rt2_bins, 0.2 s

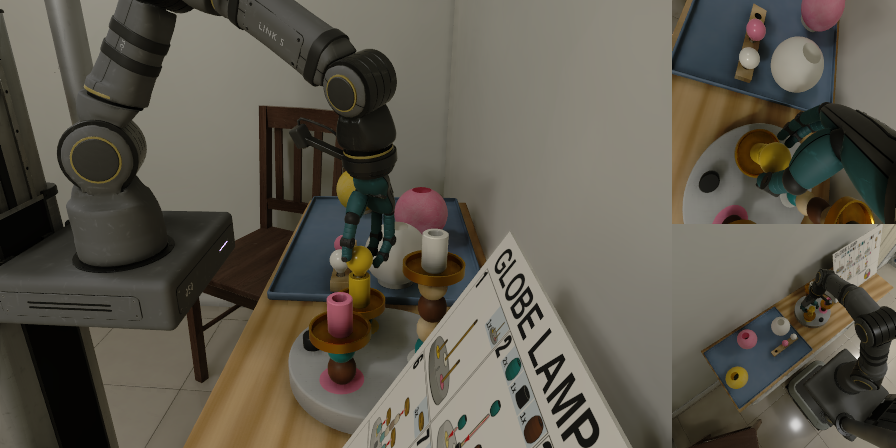R 436 -84 133, -23 -37 -90, 49 75 -44, 44, tips 13 11 104, 18 67 105, 3 68 106. Base. Camera 479 -659 410, -12 92 -38, 99 12 -3

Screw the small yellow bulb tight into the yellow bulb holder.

0 127 127 128 127 127 215 115 128 128 128 128 128 128 128 128 128 128 128 128
